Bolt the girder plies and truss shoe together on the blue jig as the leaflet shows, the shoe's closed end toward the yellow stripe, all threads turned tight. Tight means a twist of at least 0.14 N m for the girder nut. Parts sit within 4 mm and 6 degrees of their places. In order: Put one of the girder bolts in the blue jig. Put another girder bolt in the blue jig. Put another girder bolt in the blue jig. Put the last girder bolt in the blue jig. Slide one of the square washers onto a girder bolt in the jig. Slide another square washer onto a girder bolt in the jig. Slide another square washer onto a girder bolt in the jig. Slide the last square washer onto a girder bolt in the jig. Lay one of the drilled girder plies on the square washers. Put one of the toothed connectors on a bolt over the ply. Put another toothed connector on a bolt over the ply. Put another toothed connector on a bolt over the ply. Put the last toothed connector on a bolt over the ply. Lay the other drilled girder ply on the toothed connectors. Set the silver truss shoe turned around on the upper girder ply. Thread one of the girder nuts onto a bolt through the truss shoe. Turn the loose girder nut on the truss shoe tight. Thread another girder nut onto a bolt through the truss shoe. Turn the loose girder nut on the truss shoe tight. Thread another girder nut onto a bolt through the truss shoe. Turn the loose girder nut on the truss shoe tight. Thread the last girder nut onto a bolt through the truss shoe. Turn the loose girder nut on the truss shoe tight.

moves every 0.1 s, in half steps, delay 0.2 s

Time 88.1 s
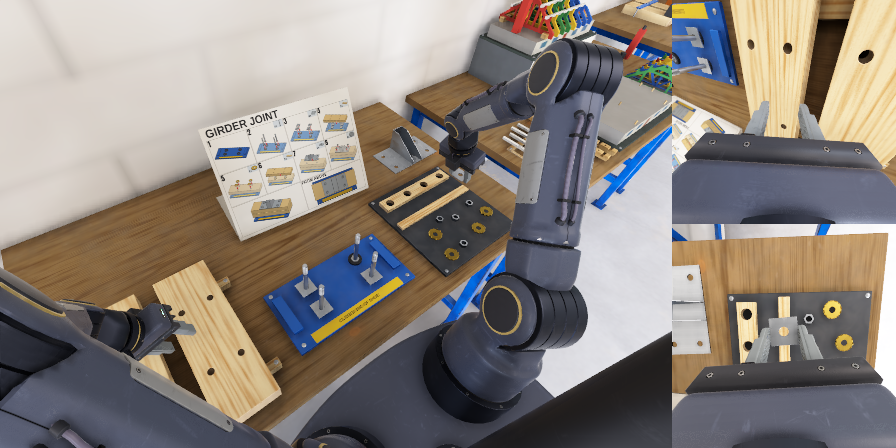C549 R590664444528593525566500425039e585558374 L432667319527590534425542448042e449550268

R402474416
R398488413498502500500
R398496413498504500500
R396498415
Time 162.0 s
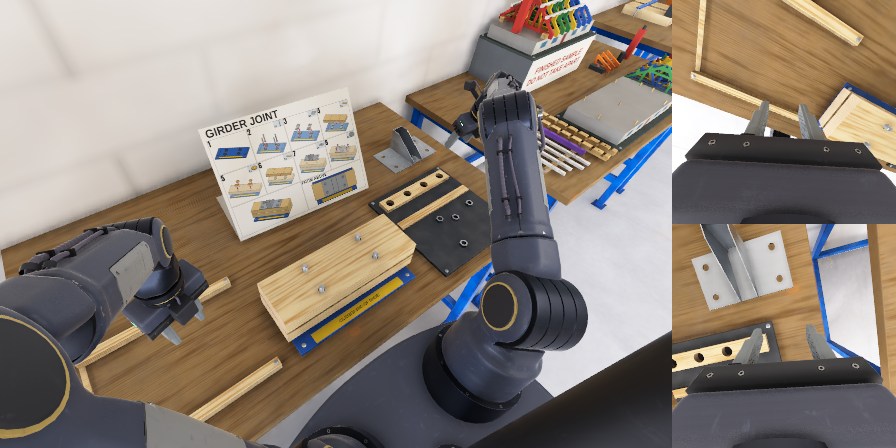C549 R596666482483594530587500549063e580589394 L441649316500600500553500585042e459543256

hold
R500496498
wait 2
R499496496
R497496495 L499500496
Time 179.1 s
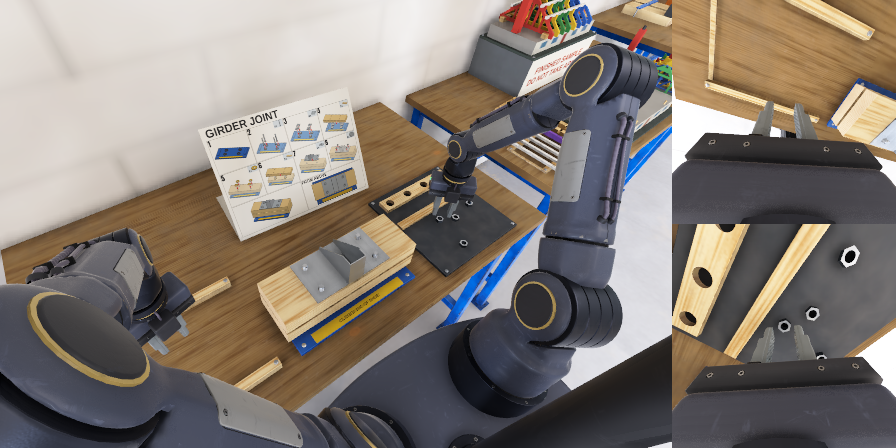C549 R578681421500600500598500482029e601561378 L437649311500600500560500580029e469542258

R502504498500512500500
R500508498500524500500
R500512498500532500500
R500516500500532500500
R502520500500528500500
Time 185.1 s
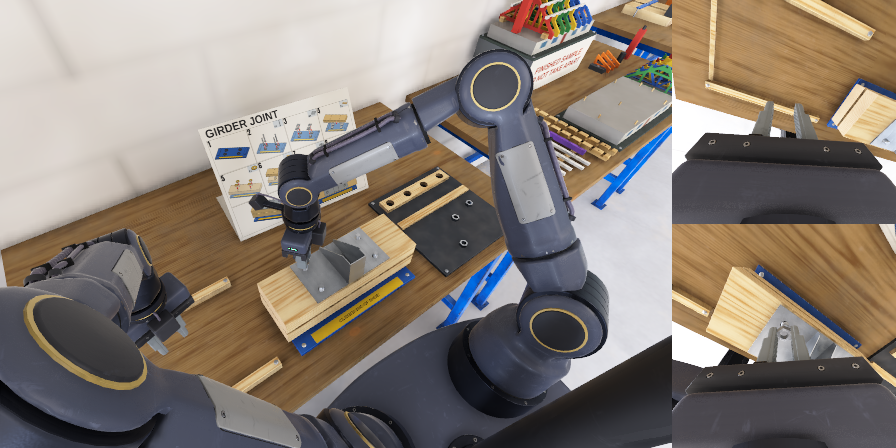C549 R488658361500600500521500598018e555561367 L436649311500600500560500580029e469542258

hold
R502504498
R502512498
R504516499
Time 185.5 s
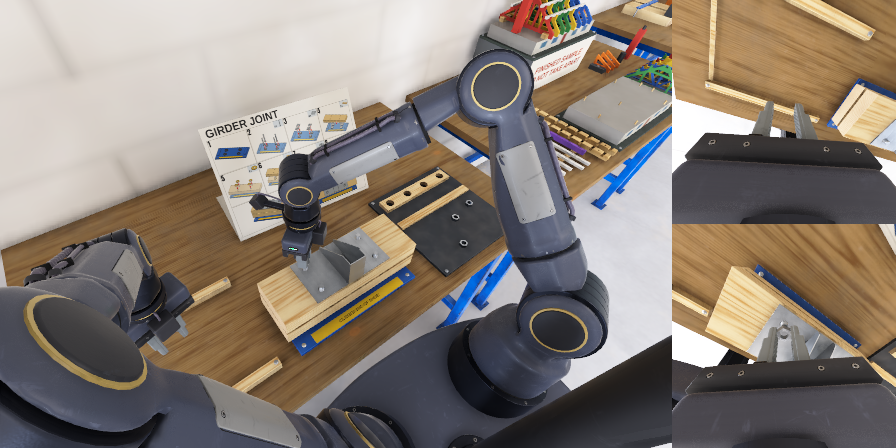C549 R488658361500600500521500598018e555561367 L436649311500600500560500580029e469542258

R504516499
R502512498
R502508500500508502500
R502504500500546502500
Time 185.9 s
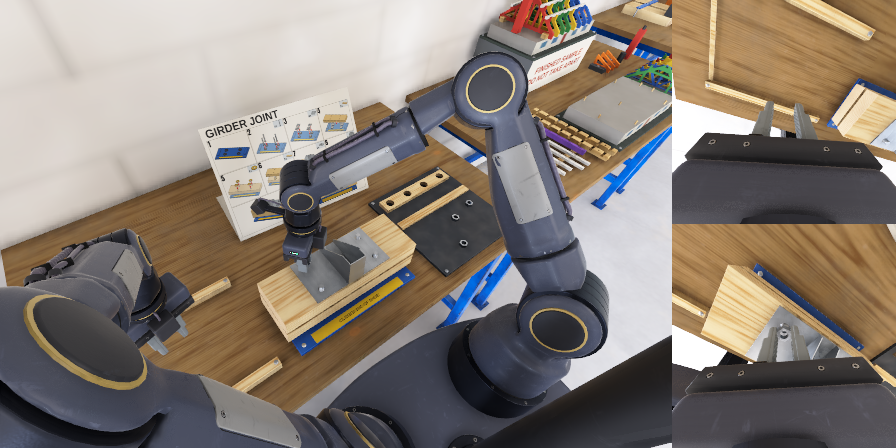C549 R488662361501600500520500598018e554562368 L436649311500600500560500580029e469542258

R502502498500588500500
R502502498500612500500
R502502498500618500500e484478461
R502502498500618500500
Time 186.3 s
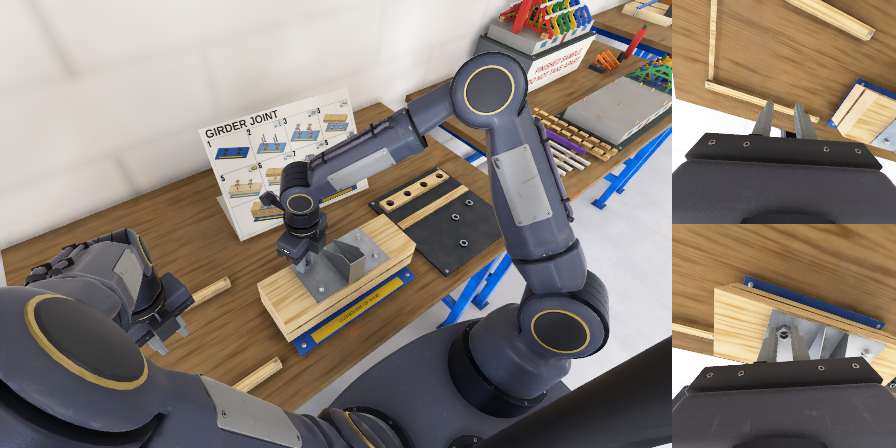C549 R488663361500600500558500581018e553561366 L436649311500600500560500580029e469542258

R502502498500616500500
R504502499500618500500
R504502499500616500500
R502502498500616500500
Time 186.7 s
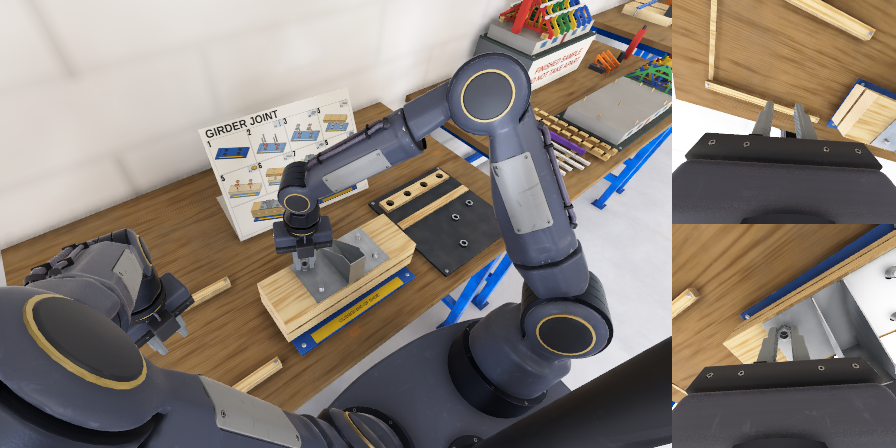C549 R488663361500600500599500511018e550557358 L436649311500600500560500580029e469542258

R502502498500618500500
R502502498500618500500
R502502498500618500500e479492454
R502502498500616500500
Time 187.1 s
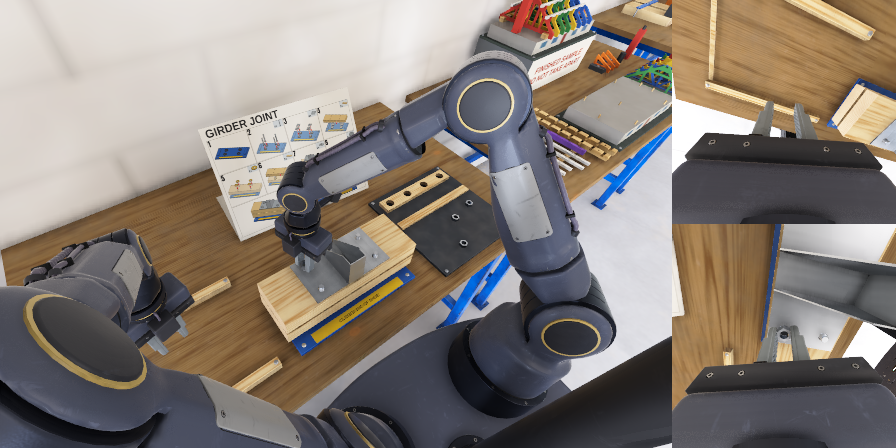C549 R488663361500600500575500433018e548554351 L436649311500600500560500580029e469542258

R502502498500616500500
R502502498500618500500
R502502498500618500500
R502502498500616500500
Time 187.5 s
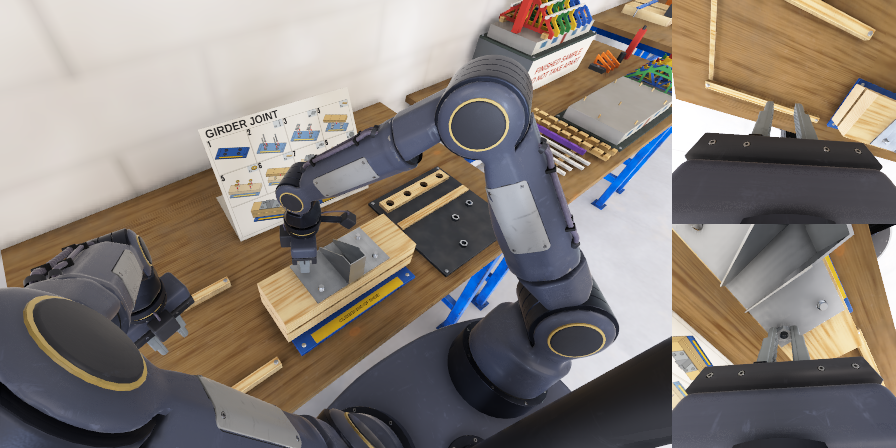C549 R488663361500600500500500400018e544552342 L436649311500600500560500580029e469542258

R502502498500618500500
R504502499500616500500e475506454
R504502499500618500500
R502502498500620500500
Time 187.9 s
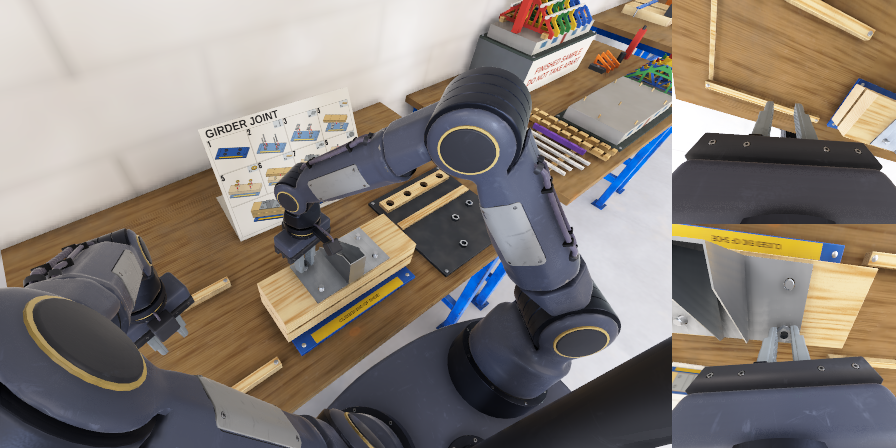C549 R488663361500600500427500432018e540552333 L436649311500600500560500580029e469542258

R502502498498618500500
R502502498500618500500
R504502499500620500500e473520451
R504502499500620500500
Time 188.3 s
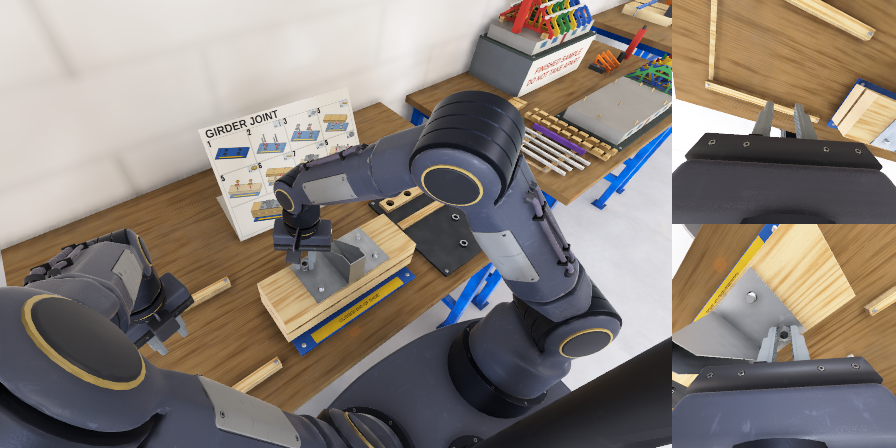C549 R488663361500600500400500509018e535554324 L436649310500600500560500580029e469542258

R504502499500618500500
R502502498500616500500
R502502498500608500500
R502502498500572500500
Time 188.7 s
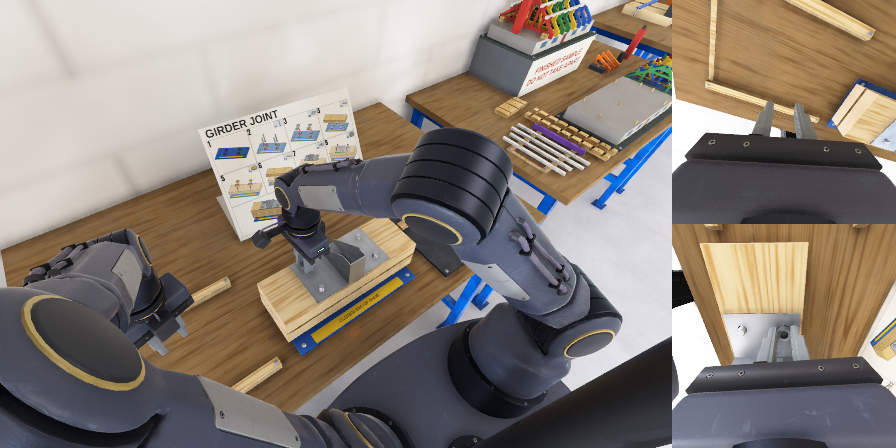C549 R488663361500600500441500581018e531558314 L436649311500600500560500580029e469542258

hold
hold
hold
R504502499500500500510
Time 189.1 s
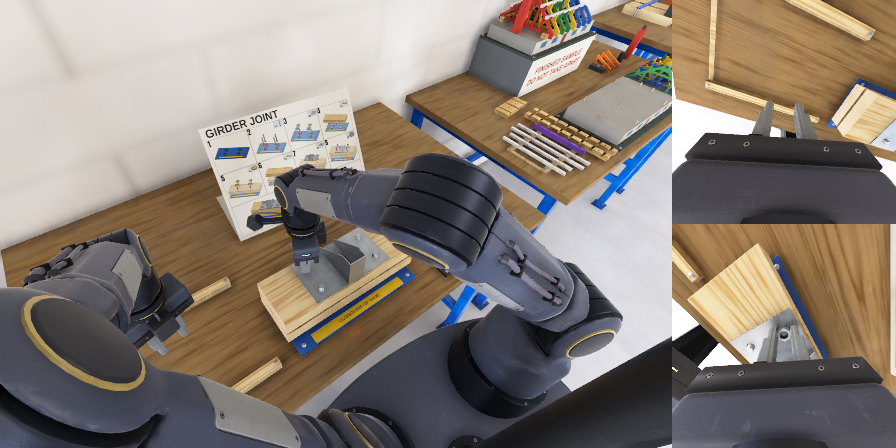C549 R488663361500600500479500598018e528561309 L436649311500600500560500580029e469542258

R504502499500500500508
hold
R502500498
R502498498500476500500
R502498498500434500500e509488520
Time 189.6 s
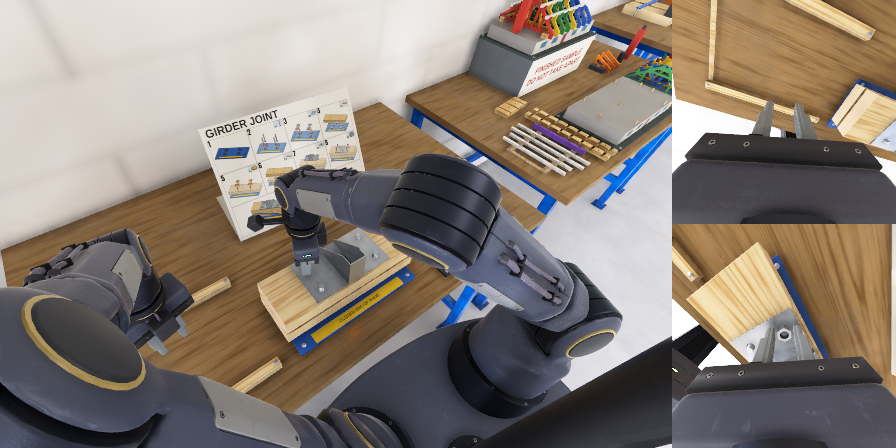C549 R488663361500600500479500598026e528561309 L436649311500600500560500580029e469542258

R502498500500402502500
R502498500500390502500
R504498501500388500500
R502498498500390500500
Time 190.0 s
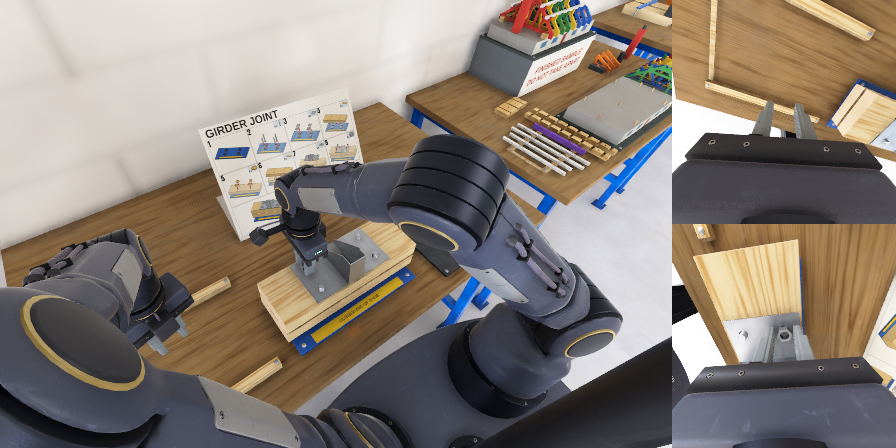C549 R488663361500600500434500575026e530558313 L436649311500600500560500580029e469542258

R502498498500388500500e518488539
R502498500500388500500
R502498498500388500500
R502498500500388500500
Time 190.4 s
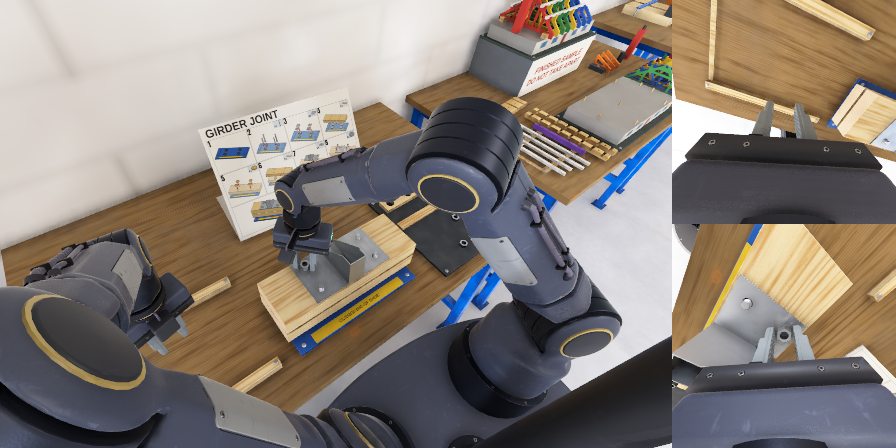C549 R488663361500600500400500504026e535554322 L436649311500600500560500580029e469542258

R504498499500390500500
R504498499500388500500
R502498498500390500500
R502498500500392500500
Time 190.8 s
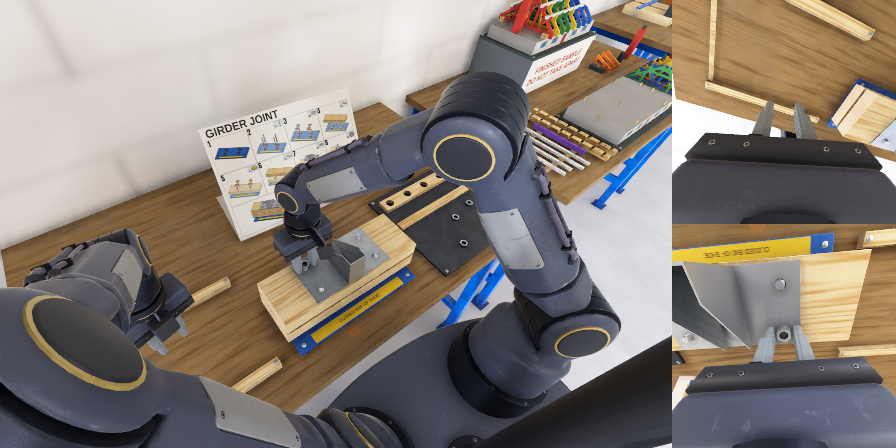C549 R488663361500600500428500430026e539552331 L436649311500600500560500580029e469542258

R502498500500390500500e514502537
R502498500500388500500
R502500498500390500500
R504498499500390500500
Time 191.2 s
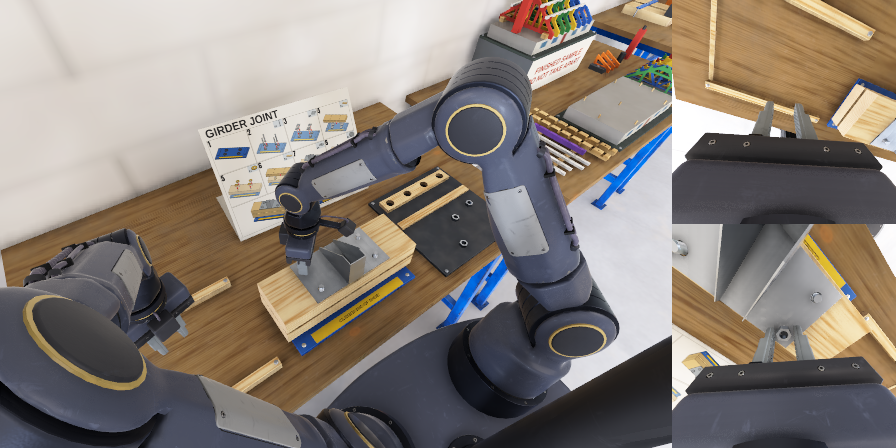C549 R488663361500600500500500400026e543552340 L436649311500600500560500580029e469542258

R504498499500388500500
R502498500500390500500
R502500500500388500500
R502498498500390500500e511510532
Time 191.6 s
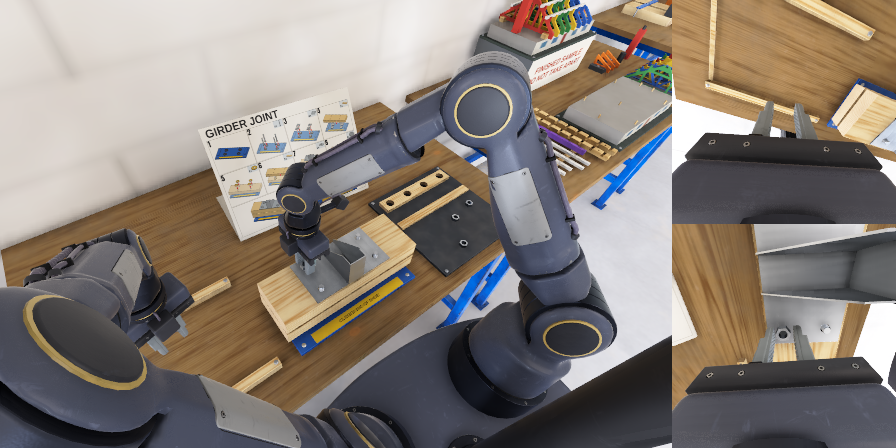C549 R488663361500600500572500431026e546553348 L436649311500600500560500580029e469542258

R502498498500390500500
R502498498500390500500
R504500501500390500500
R504500501500390502500
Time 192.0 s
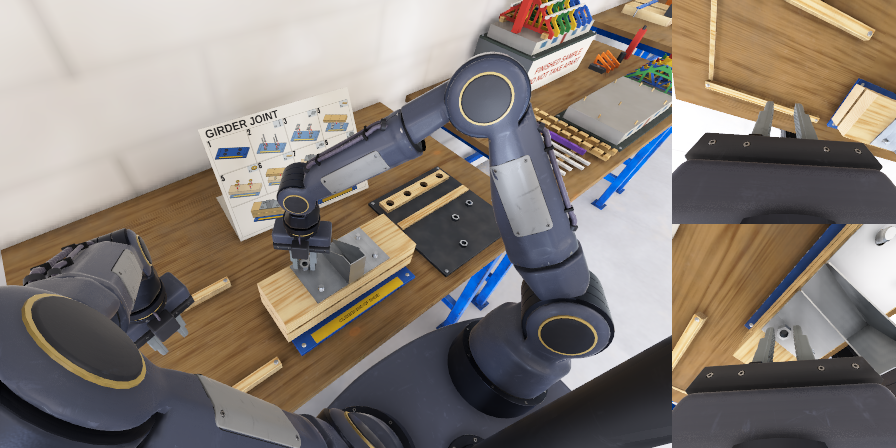C549 R488663361500600500600500504026e549555356 L436649311500600500560500580029e469541258

R502500498500412502500
R502498498500456500500
hold
hold
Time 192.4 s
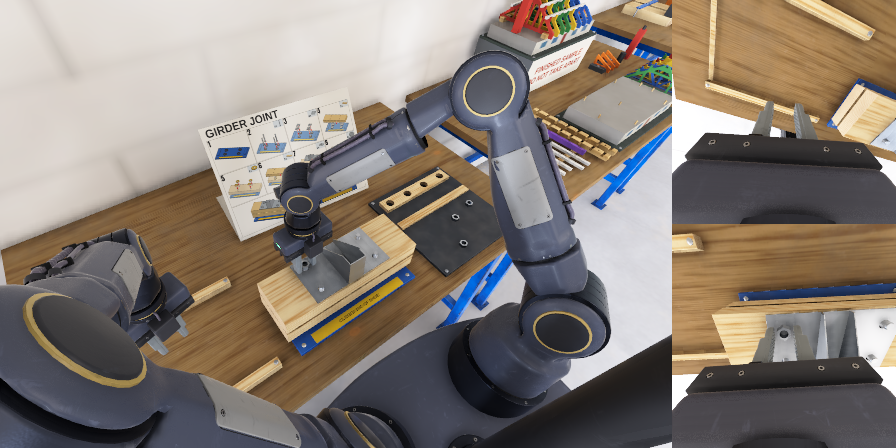C549 R488663361500600500575500566026e552559363 L436649311500600500560500580029e469542258

hold
R502500500500500500474
hold
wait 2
R502498498
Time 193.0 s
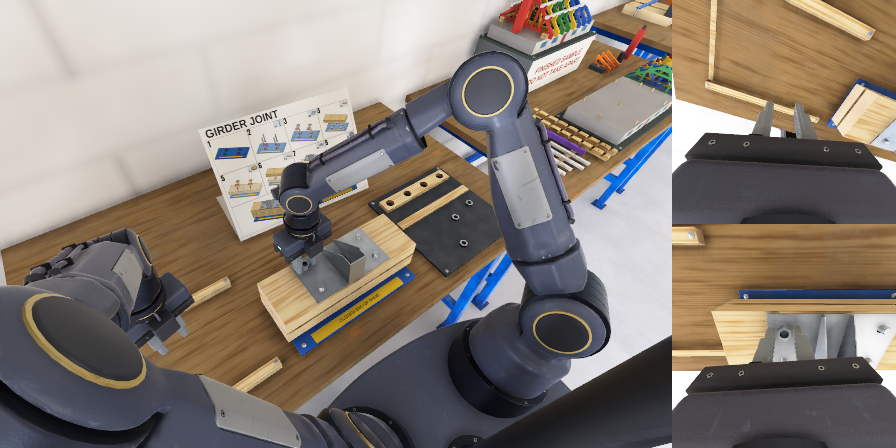C549 R488663361500600500574500568024e552559363 L436649311500600500560500580029e469542258

hold
R502498498500526500500
R502498498500568500500
R502498498500600500500
R502498498500610500500e486482461
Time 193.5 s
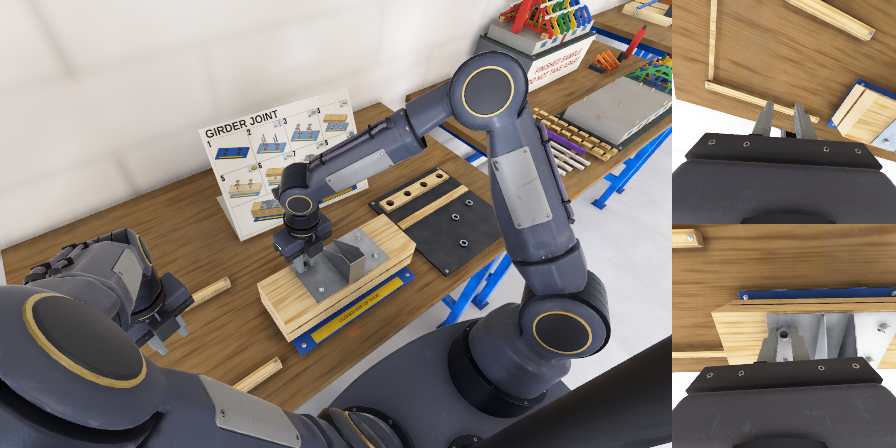C549 R488663361500600500578500562018e552559363 L436649311500600500560500580029e469542258

R502498498500616500500
R502498498500614500500
R504498499500614500500
R504498499500612500500
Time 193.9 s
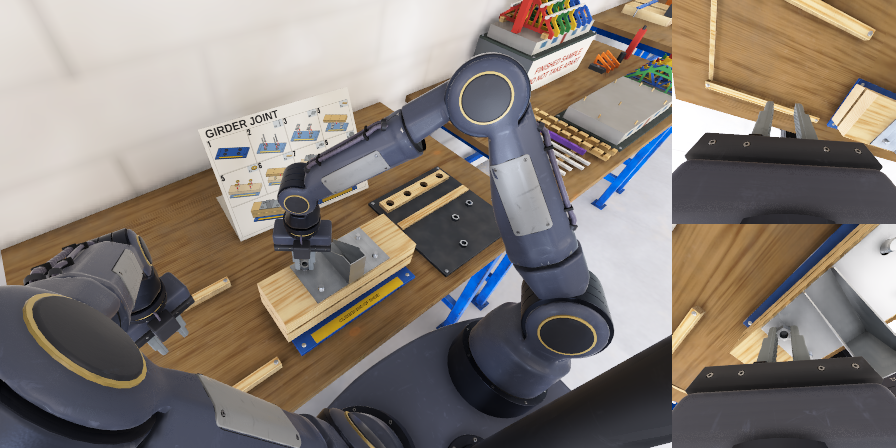C549 R488663361500600500600500491018e549555355 L436649311500600500560500580029e469542258

R504498499500616500500
R502498498500616500500
R502498498500612500500e480494458
R504498499498612500500
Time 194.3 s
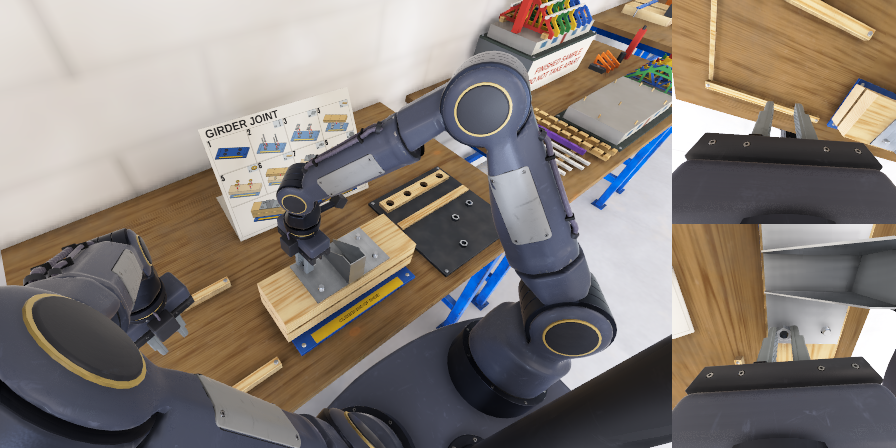C549 R488663361500600500561500420018e546553348 L436649311500600500560500580029e469542258

R504498499498614500500
R504498499500614500500
R502498498500616500500
R502498498500614500500e477506454
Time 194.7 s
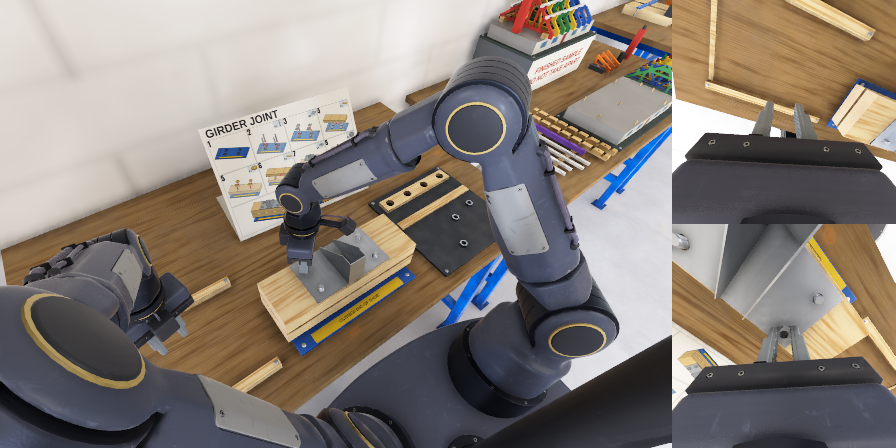C549 R488663361500600500484500401018e543552339 L436649311500600500560500580029e469541258

R502498498498614500500
R502498498500616500500
R504498499500614500500
R504498499500612500500
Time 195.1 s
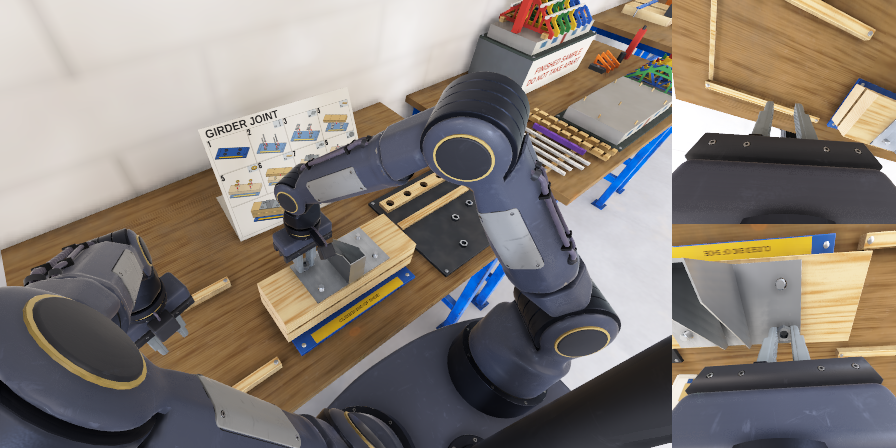C549 R488663361500600500416500445018e538553330 L436649311500600500560500580029e469542258

R504498499500612500500
R502498498500614500500e473518453
R502498498500614500500
R502498498500614500500
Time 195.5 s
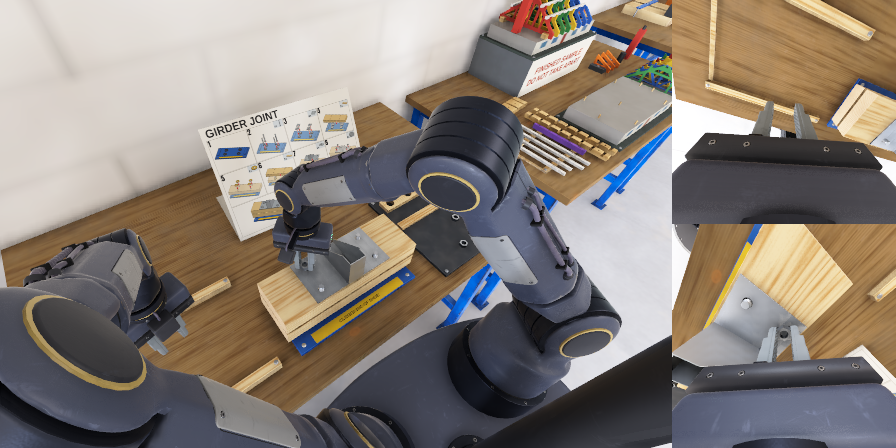C549 R488663361500600500403500524018e534555321 L436649311500600500560500580029e469542258

R504498499500612500500
R504498499500614500500
R502498498500588500500e481524469
R502498498498546500500
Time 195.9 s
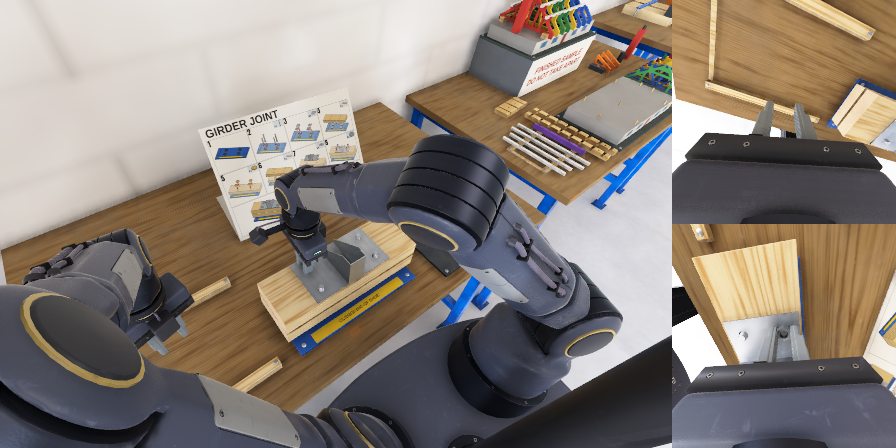C549 R488663361500600500452500588018e529559312 L436649311500600500560500580029e469541258

hold
hold
hold
R502498498500498500510
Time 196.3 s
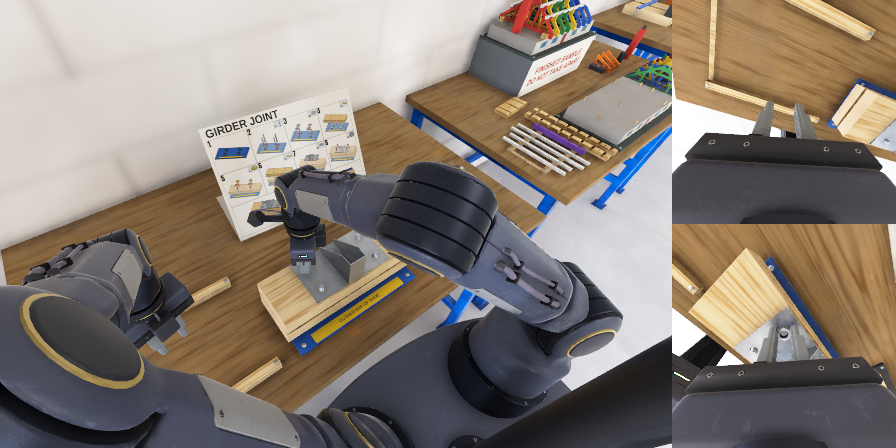C549 R488663361500600500491500600018e527562308 L436649311500600500560500580029e469541258

R502498498500498500508
hold
hold
R504498501500476500500
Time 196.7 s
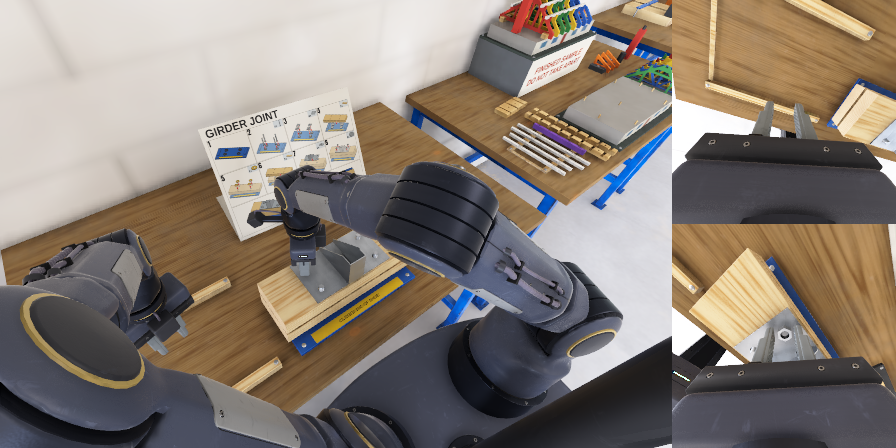C549 R488663361500600500490500600028e527562308 L436649310500600500560500580029e469541258

R504498501500434500500
R504498501500402500500
R504500501500392500500
R502498500500390500500e518482537
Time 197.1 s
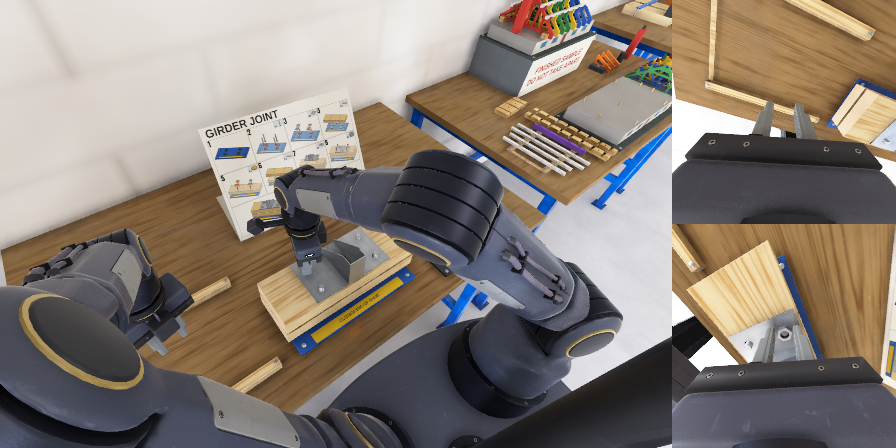C549 R488663361500600500460500592026e528560310 L436649310500600500560500580029e469541258

R502498498498388500500
R502498498500390500500
R502498500500390502500
R502498498500392500500
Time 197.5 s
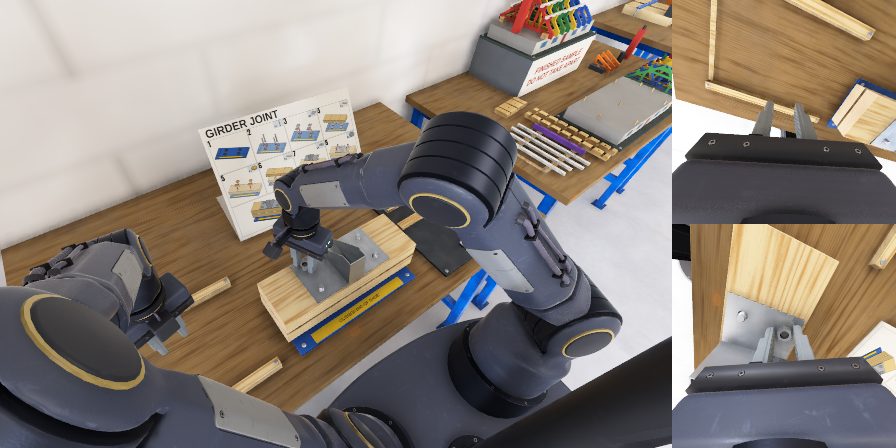C549 R488663361500600500406500535026e532556318 L436649310500600500560500580029e469542258

R504498499500390500500
R502500498500390500500
R502498500500388500500e518496541
R502498500500390500500
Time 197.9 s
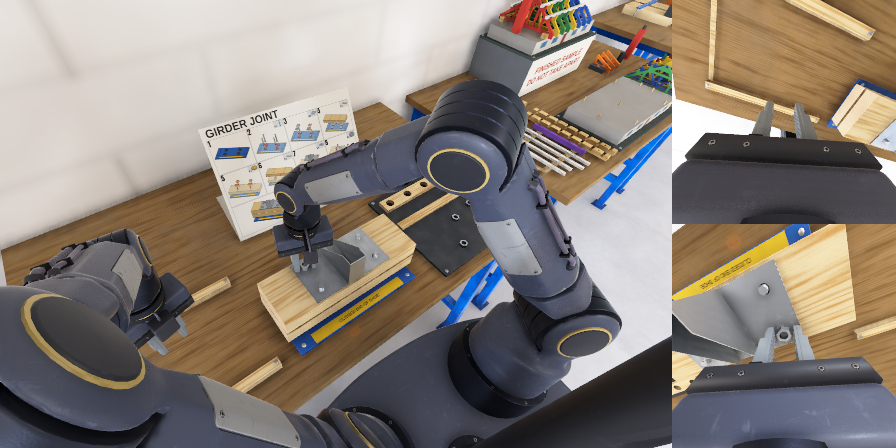C549 R488663361500600500410500457026e537553327 L436649311500600500560500580029e469541258

R502498498500388500500
R504500499500388500500
R504498501500388500500
R502498500500390500500e514504537
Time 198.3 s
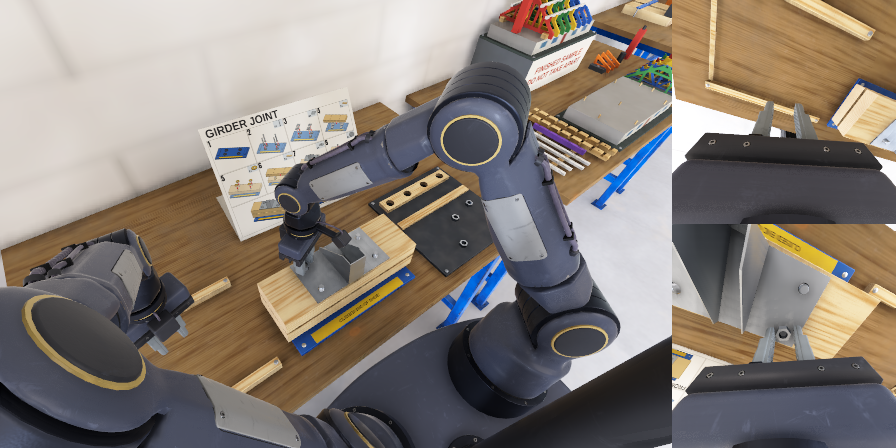C549 R488663361500600500469500405026e541552336 L436649311500600500560500580029e469542258

R502498498500390500500
R502500498500390500500
R504498501500390500500
R502498500500390500500
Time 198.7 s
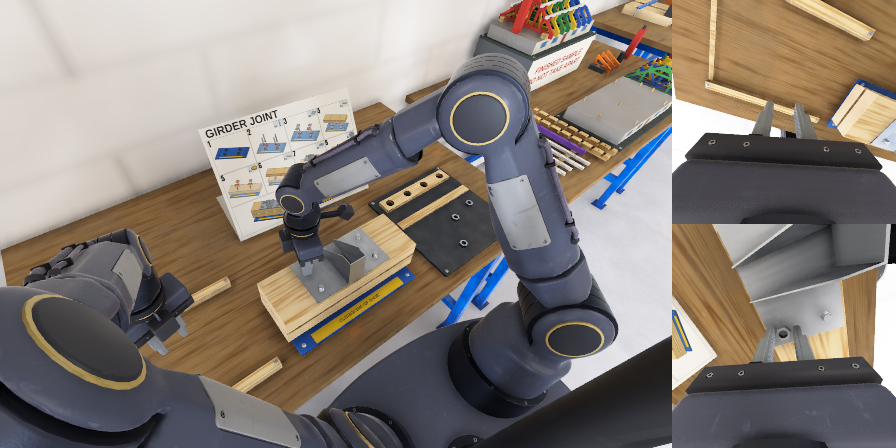C549 R488663361500600500547500412026e545553345 L436649311500600500560500580029e469542258

R502498498500388500500
R502500498500390500500
R504500499500390500500
R502500500500390500500e511514532
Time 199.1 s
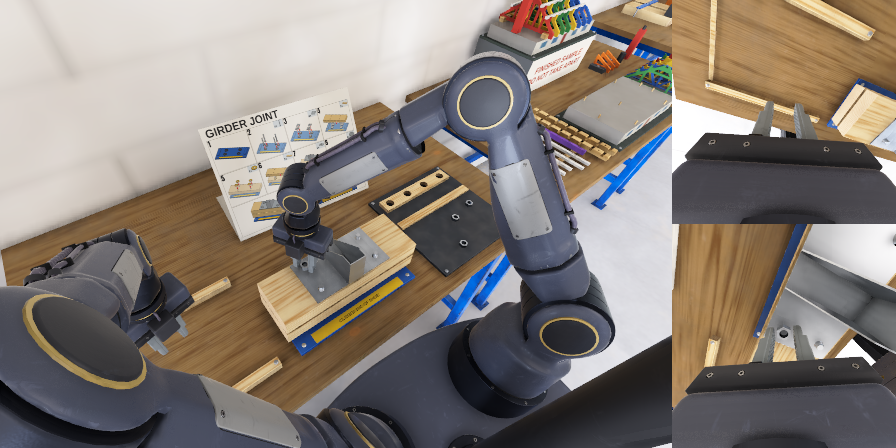C549 R488663361500600500596500472026e548555353 L436649311500600500560500580029e469542258

R502498500500390500500
R502498498500412500500
R504498499500456500500
hold
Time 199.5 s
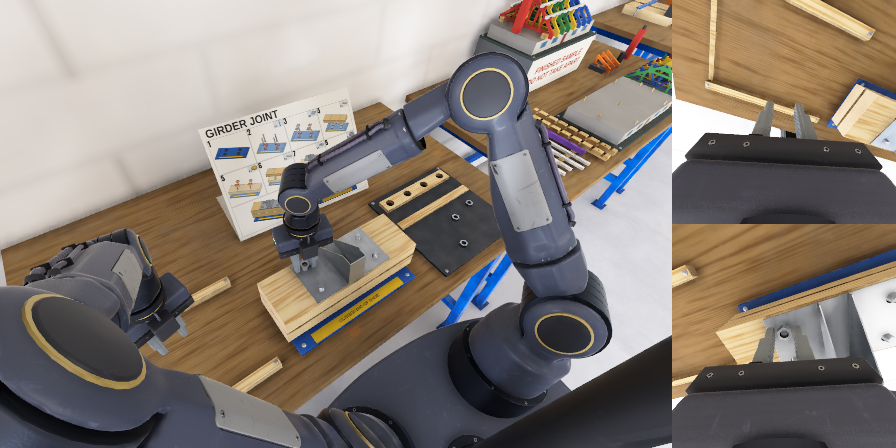C549 R488663361500600500587500549026e551558360 L436649311500600500560500580029e469542258

hold
R502500500
hold
hold
R502500500
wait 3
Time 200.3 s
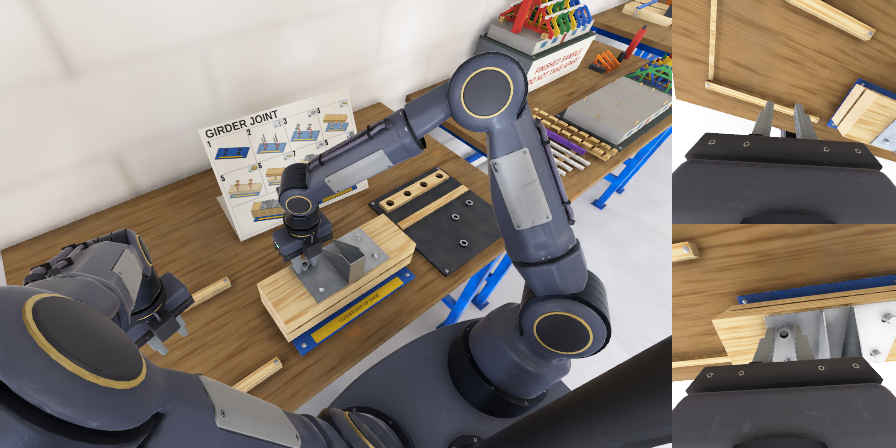C549 R488663361500600500581499558026e551559362 L436649311500600500560500580029e469542258

R502498498500500502474
hold
R502498500500500500500
hold
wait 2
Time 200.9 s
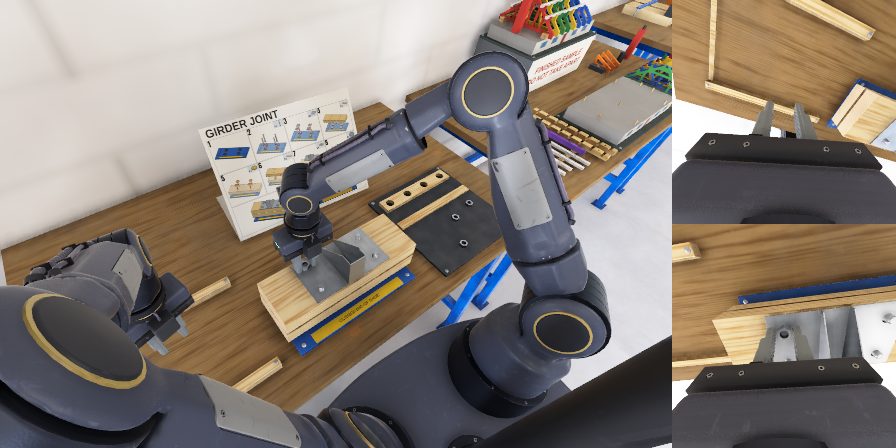C549 R488663361500600500581500558019e552559362 L436649311500600500560500580029e469542258

R504500499500524500500
R504500499500568500500
R502500498500602500500
R502500498500612500500
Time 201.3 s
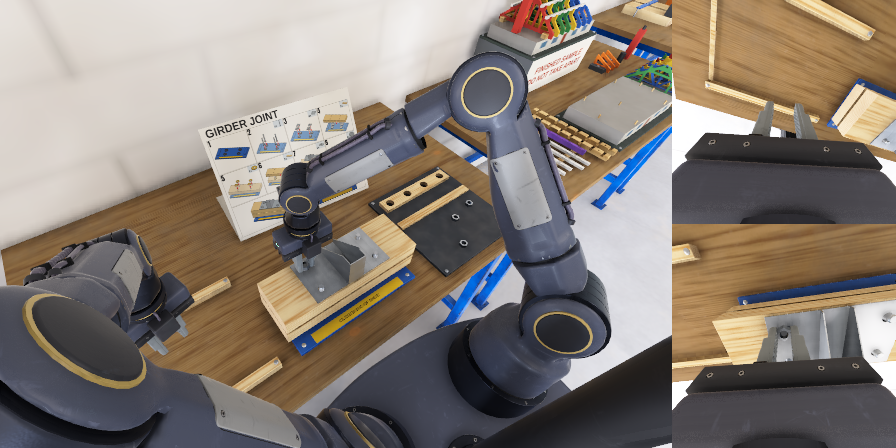C549 R488663361500600500585500553018e551558362 L436649311500600500560500580029e469542258

R502500498500612500500e482486459
R502500498500614500500
R502500498500614500500
R502500498500612500500
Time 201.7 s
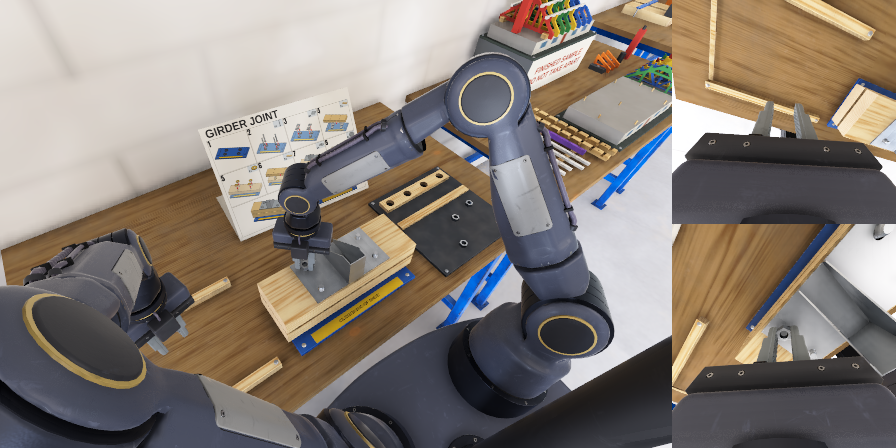C549 R488663361500600500598500479018e549555355 L436649311500600500560500580029e469542258

R502500500500614500500
R502500500498614500500
R502500498500614500500
R502500498500614500500e479496454
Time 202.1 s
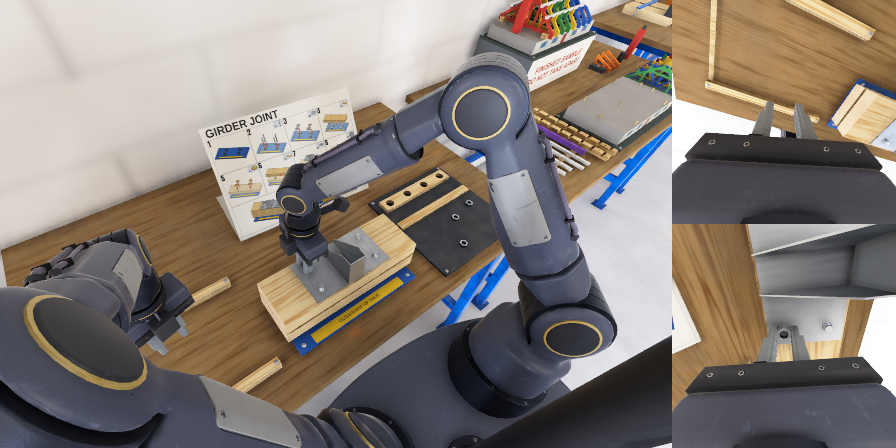C549 R488663361500600500551500414018e545553346 L436649311500600500560500580029e469542258

R502500498500616500500
R502500498500614500500
R504500499500614500500
R504500499500614502500
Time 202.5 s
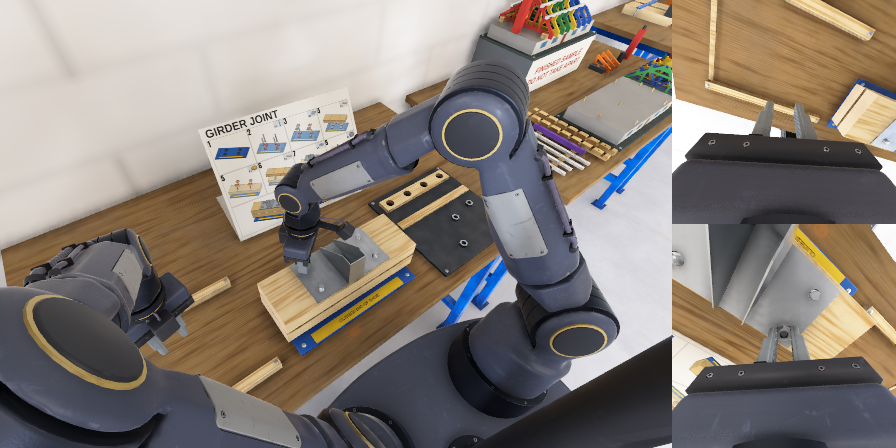C549 R488663361500600500472500404018e541552338 L436649311500600500560500580029e469542258

R502500498500614502500
R502500498500614500500
R502500500500614500500e475514454
R502500500500610500500
